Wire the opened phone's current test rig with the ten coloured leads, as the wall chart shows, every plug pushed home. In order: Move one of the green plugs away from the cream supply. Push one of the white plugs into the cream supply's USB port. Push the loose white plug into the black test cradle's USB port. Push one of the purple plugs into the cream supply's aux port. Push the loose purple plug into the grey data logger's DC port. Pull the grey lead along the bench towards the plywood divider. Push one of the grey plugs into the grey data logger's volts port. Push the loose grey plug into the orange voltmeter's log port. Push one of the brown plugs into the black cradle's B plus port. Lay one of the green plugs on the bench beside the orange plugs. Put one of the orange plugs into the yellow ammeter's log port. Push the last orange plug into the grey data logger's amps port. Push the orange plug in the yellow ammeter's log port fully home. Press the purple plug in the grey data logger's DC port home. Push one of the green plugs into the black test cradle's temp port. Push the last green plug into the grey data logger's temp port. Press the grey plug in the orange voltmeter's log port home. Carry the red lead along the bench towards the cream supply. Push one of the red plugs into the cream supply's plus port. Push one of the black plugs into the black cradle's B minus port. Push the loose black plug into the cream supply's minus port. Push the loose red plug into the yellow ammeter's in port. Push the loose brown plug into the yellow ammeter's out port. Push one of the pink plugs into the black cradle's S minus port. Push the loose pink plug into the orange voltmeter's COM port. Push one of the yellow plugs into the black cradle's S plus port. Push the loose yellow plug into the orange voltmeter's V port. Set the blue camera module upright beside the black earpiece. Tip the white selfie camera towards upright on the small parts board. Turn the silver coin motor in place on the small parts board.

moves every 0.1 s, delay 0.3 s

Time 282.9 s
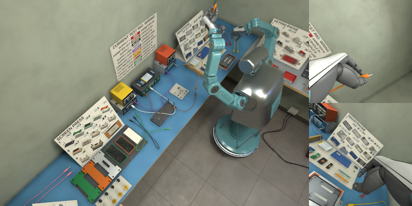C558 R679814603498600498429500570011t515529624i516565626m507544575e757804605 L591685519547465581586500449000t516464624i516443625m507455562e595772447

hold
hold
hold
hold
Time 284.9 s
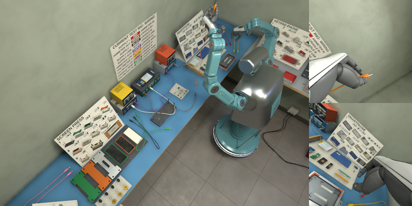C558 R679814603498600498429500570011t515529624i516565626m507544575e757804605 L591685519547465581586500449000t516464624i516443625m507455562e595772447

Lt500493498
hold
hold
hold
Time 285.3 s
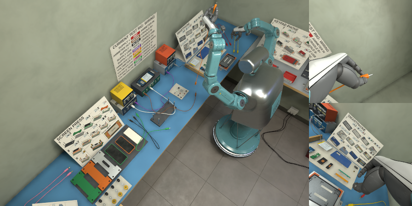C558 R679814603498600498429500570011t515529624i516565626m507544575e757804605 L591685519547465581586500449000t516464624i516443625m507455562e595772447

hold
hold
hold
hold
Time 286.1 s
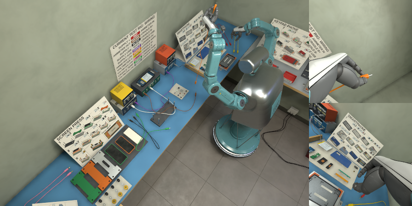C558 R679814603498600498429500570011t515529624i516565626m507544575e757804605 L591685519547465581586500449000t516464624i516443625m507455562e595772447

hold
hold
hold
hold
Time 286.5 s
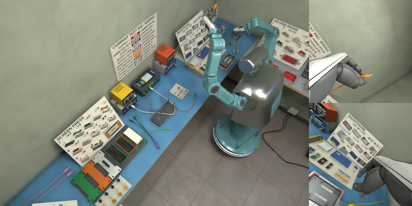C558 R679814603498600498429500570011t515529624i516565626m507544575e757804605 L591685519547465581586500449000t516464624i516443625m507455562e595772447

hold
hold
hold
hold
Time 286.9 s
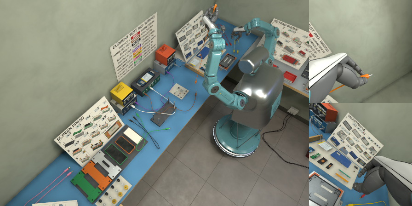C558 R679814603498600498429500570011t515529624i516565626m507544575e757804605 L591685519547465581586500449000t516464624i516443625m507455562e595772447

hold
hold
hold
hold
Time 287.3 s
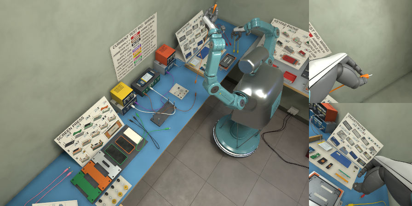C558 R679814603498600498429500570011t515529624i516565626m507544575e757804605 L591685519547465581586500449000t516464624i516443625m507455562e595772447

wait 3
L499501501
L498502503
L496504505501500500500
L496505507501500499500
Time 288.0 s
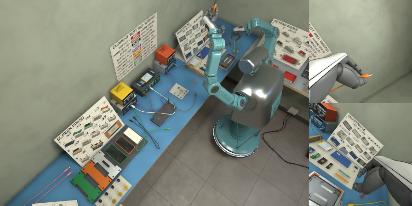C558 R679814603498600498429500570011t515529624i516565626m507544575e757804605 L591685519547465581586500449000t516464624i516443625m507455562e595772447

L494507508501500499500
L494507509501500499500
L493508510502500499500
L493508510
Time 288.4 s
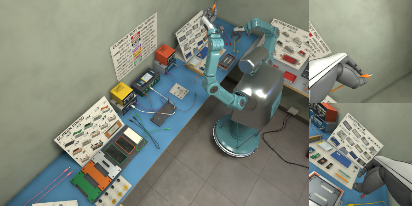C558 R679814603498600498429500570011t515529624i516565626m507544575e757804605 L589687521547464581586500449000t516464624i516443625m507455562e593774448

L492508510501500499500
L493508510501500499500
L493508510502500499500
L492508510
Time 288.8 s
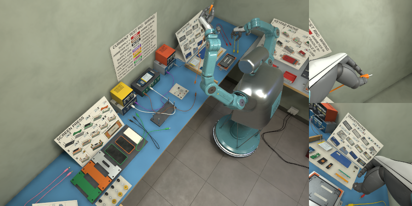C558 R679814603498600498429500570011t515529624i516565626m507544575e757804605 L586690526547462580586500449000t516464624i516443625m507455562e591777449

L493508510501500500500
L494508510501500499500
L494506509
L494506508501500499500
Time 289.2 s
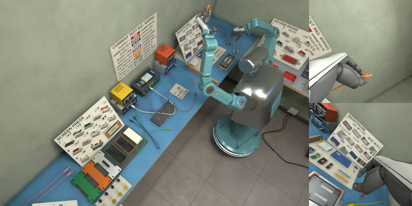C558 R679814603498600498429500570011t515529624i516565626m507544575e757804605 L583693529546460579586500449000t516464624i516443625m507455562e589780450

L496504506
L497504503
L499507501499504501500
L500512499497508502500
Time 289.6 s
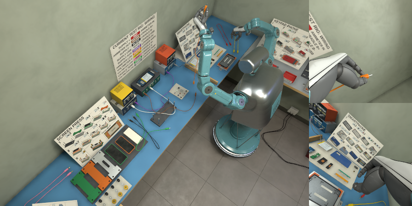C558 R679814603498600498429500570011t515529624i516565626m507544575e757804605 L581696533546458578586500449000t516464624i516443625m507455562e588782452

L503519497495511504500
L508524495493511505500
L516526491492508506500t501492498i502510497
L523525487492504507500t501490497i502512496
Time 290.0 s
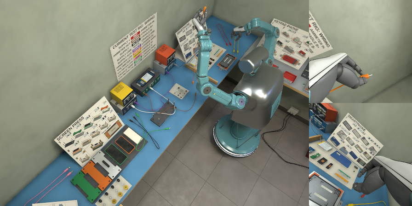C558 R679814603498600498429500570011t515529624i516565626m507544575e757804605 L581700533552461576582500443000t516464624i516443625m507455562e585785452

L526524485491502508500t501488496i502513495
L527525485491501508500t502485495i502515494
L526527484491500507500t502483494i503516493
L524530482491500507500t502482494i503517493
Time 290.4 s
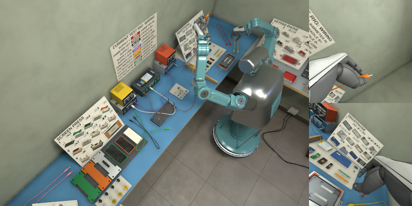C558 R679814603498600497429500570011t515529624i516565626m507544575e757804605 L590712528563477574576500436000t516465624i516444625m507455562e582790445

L522532480491501507500
L520534479491501507500
L518536477492500507500
L515537475492500508500e503515467
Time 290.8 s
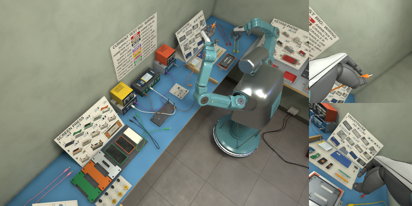C558 R679814603497600497429500570011t515529624i516565626m507544575e757804605 L599724522564491576577500436000t516464624i516444625m507455562e581795435

L511539474491501508500
L507539472489501508500
L500539472488501509500
L494538471488501511500
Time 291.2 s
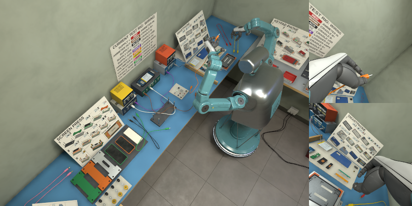C558 R679814603497600497429500570011t515529624i516565626m507544575e757804605 L607742510564508576577501436000t516464624i516444625m507455562e582801422

L487537470487500511500
L481536470485500512500
L477534470485500512500
L475533471485501512500
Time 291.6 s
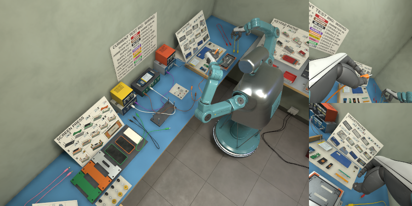C558 R679814603498600497429500570011t515529624i516565626m507544575e757804605 L605757499562527573576501435000t516464624i516444625m507455562e586808410

L473532471486500511500
L471530472487500511500
L469528472489500510500
L468526473490500509500
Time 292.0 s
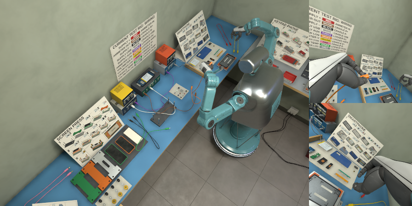C558 R679814603497600497429500570011t515529624i516565626m507544575e757804605 L595773486555552565576500435000t516464624i516444625m507455562e589813402

L466523474491500507500
L465521475491500507500
L464520475492500506500
L464519475493500506500
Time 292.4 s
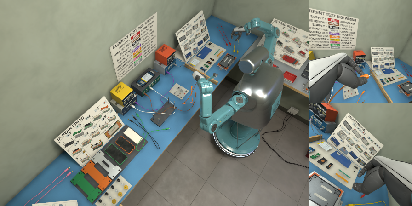C558 R679814603497600497429500570011t515529624i516565626m507544575e757804605 L582785474547568556576501435000t516464624i516444625m507455562e593816397

L467517478494500505500
L472515482494500505500
L479511486495499504500
L486507491497499503500
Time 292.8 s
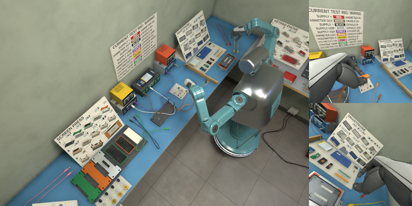C558 R679814603497600498429500570011t515529624i516565626m507544575e757804605 L566794463541577548576500435000t516464624i516444625m507455562e594817396

L494504495t502485495i502515494
Lt502490497i502509496
L500500500t501492498i501508497
Lt501492498
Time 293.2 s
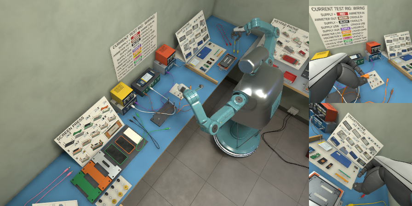C558 R679814603498600498429500570011t515529624i516565626m507544575e757804605 L558798458537582544576500435000t516464624i516444625m507455562e594817396

hold
hold
hold
L501500501 B500501500
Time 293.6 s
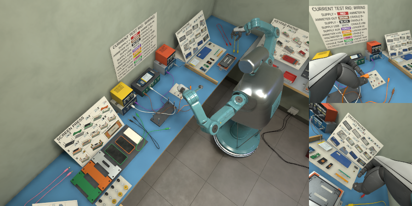C558 R679814603498600498429500570011t515529624i516565626m507544575e757804605 L558798458537582544576500435001t516465625i516444625m507455562e594817396

L501500502
L501500502 B500502501
L503500504 B500504502
L503500505500501500500 B501505502
L503500505 B501505502
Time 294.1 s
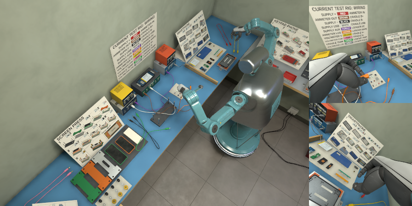C558 R678814603498600497429500570011t515529624i516565626m507544575e756804605 L558798458537582544576500436001t516465625i516444625m507455562e594817396

L505500507 B501506502
L506500508 B501507502
L506500508500501500500 B502508503
L506500509 B502508503
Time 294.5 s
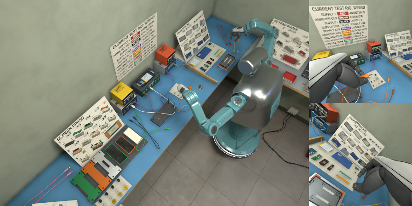C558 R676814601498600497428500570011t515529624i516565626m507544575e754804604 L558798458537582544576500435001t516465625i516444625m507455562e592817394

L507500510 B502509504
L508499511500501500500 B502510504
L508500512 B502511504
L509500513 B502512504
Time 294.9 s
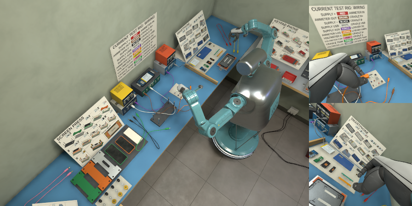C558 R671814598498600497428500569011t515529624i516565626m507544575e749804602 L558798458537582544576500435001t516465625i516444625m507455562e589817391

L510500514500501500500e500498501 B502512505
L510500514e499498502 B502513505
L510500515500501500500e498499503 B502514505
L510500516500502500500e496500504 B503514505
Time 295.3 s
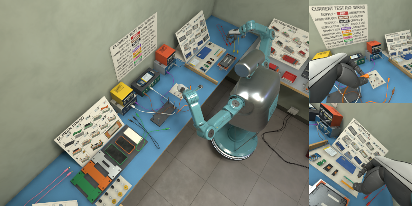C558 R666814594498600497427500568011t515529624i516565626m507544575e744804599 L558798458537582544576500435001t516465625i516444625m507455562e586817387

L511500516e495500506 B503514506
L512500516e495500505 B503515506
L512500517501501500500e495499505 B502516506
L512499517501502500500e496497505 B503516506
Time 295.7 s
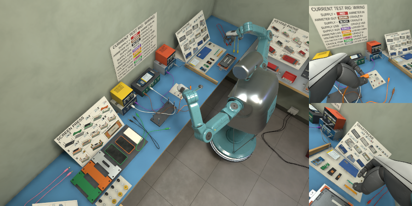C558 R659814589498600497426500567011t515529624i516565626m507544575e737804595 L558798458537582543576500435001t516465625i516444625m507455562e581816382

L513500517e495497506 B503516506
L513500519500501499500e494496506 B503516506
L513500519500501499500 B503517507
L513500518500502500500 B503517507
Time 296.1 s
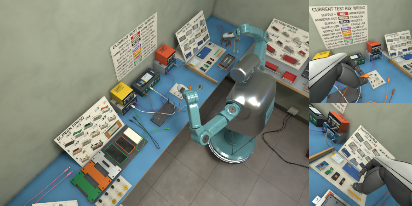C558 R651814584498600497424500565011t515529624i516565626m507544575e729804591 L558798458537582544576500435001t516465625i516444625m507455562e575815378

L513501518 B503517507
L513500519500501500500 B503517506
L513499519500502500500 B503517506
L513500518 B503517506
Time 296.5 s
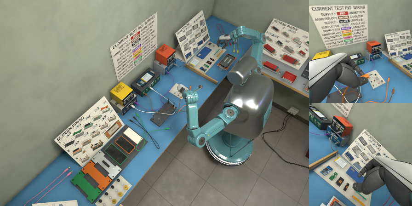C558 R643814578498600497423500564011t515529624i516565626m507544575e721804586 L558798458537582544576500435001t516465625i516444625m507455562e568814374

L513500518 B503516507
L513500518501501500500 B503516507
L513500518500502500500 B503516506
L512500517e494493511 B503516506
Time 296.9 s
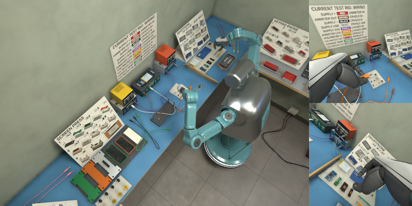C558 R634814571498600497422500562011t515529624i516565626m507544575e713804582 L558798458537582544576500436001t516465625i516444625m507455562e561813371

L512500517500501500500 B503516506
L512500517501501500500 B503516506
L512500516501502500500 B502515505
L511500515t501491497i501507498 B502514505
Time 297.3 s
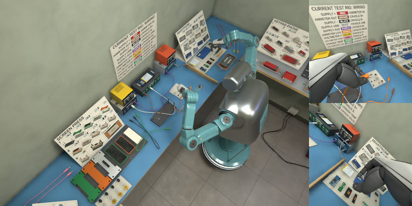C558 R627814565498600497421500561011t515529624i516565626m507544575e704805577 L558798458537582543576500435001t516465625i516444625m507455562e554811369

L511499515500501500500 B502513505
L510500515 B503513506
L510500514500501500500 B503513505
L509500513 B502512505
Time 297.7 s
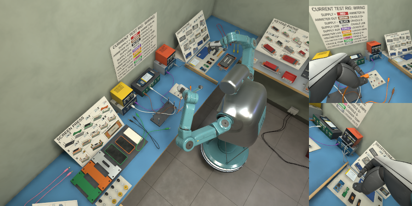C558 R621814560498600497420500560011t515529624i516565626m507544575e698804573 L558798458537582544576500435000t516464624i516443625m507455562e549809367

L509500512500501500500 B502511504
L508500511500501500500 B502510504
L507500511 B502510504
L507500510500501500500 B501509503
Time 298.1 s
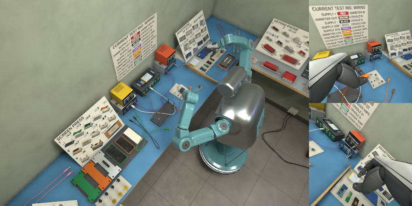C558 R615814555498600497419500558011t515529624i516565626m507544575e692804569 L558798457537582544576500435000t516464624i516443625m507455562e544807367

L507500508 B501508503
L506500508 B501507503
L504500507 B501506502
L504500506500501500500t500493498i502509497 B501505502
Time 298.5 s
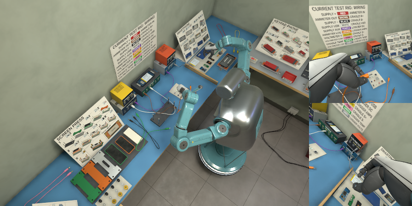C558 R612814551498600497418500557011t515529624i516565626m507544575e688804566 L558798457537582544576500435000t516464624i516443625m507455562e541806366

L504500505 B501504502
L502500504 B501504501
L502500502 B501503501
hold
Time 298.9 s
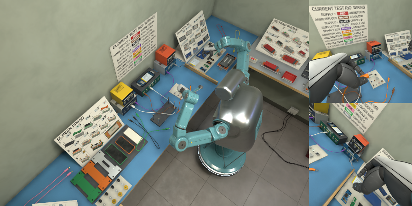C558 R609814549498600497418500557011t515529624i516565626m507544575e685804564 L558798457537582543576500435000t516464624i516443625m507455562e539805366

L501500501
hold
hold
hold
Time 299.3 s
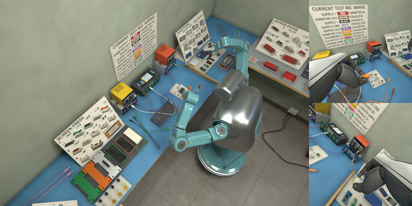C558 R608814548498600497418500557011t515529624i516565626m507544575e685804564 L558798457537582544576500435000t516464624i517443625m507455562e538804366

R496503498499505501500 L496503497
R490506496498511502500 L493507494
R483511493497519503500 L490509491
R479515492496525505500 L489510490
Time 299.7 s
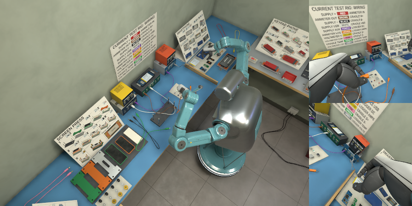C558 R608814548497600497419500559011t515529624i516565626m507544575e684804564 L557799457537582544576500435000t516464624i517443625m507455562e538805366

R477517490496529506500 L488510490
R477517490496530507500 L488510490
R478517490497531507500e466486496 L488510490
R479517490498531507500e467480492 L488511490
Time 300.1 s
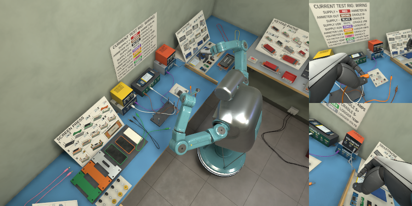C558 R598821544488599494448499585011t515529624i516565626m507544575e675801564 L552803453537582544576500435000t516464624i517443625m507455562e539809360

R481517489499531508500e467478489 L489510490
R483517488499531508500e466475484 L491508492
R485517488500530508500e466475481 L495504496
R486517488501530508500e464476477
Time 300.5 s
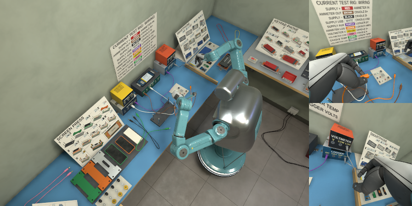C558 R589828540475597499490498600011t515529624i516565626m507544575e661793561 L547807449537582544576500435000t516464624i517443625m507455562e541813355

R488517487501531508500e463477473
R490517485502531508500e463477469
R492517484503531507500e461482466
R493517482504531507500e460490467
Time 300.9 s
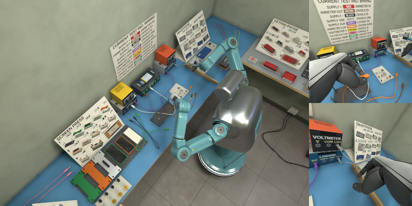C558 R583834536467594512529498596011t515529624i516565626m507544575e646783552 L546808448537582543576500435000t516464624i517443625m507455562e542814353

R495518479505530506500e461492463
R496518477505530505500e463496462
R498517475506531505500e463504463
R499517473506531505500
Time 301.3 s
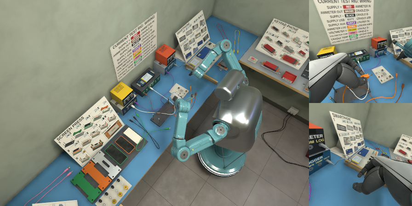C558 R581842529468589532568498574011t515529624i516565626m507544575e629778537 L546808448537582543576500435000t516464624i517443625m507455562e542814353

R500518470506530504500 Lt501492498
R500518468507530503500e468524474
R500517466507529502500e469532479
R500516466507527502500e475530481
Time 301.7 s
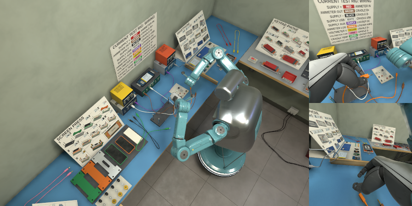C558 R580849518481584552593499536011t515529624i516565626m507544575e614781523 L546808448537582543576500435000t516464624i517443625m507455562e542814353

R501513472505522501500
R500509480504515501500
R500505490502508501500
hold
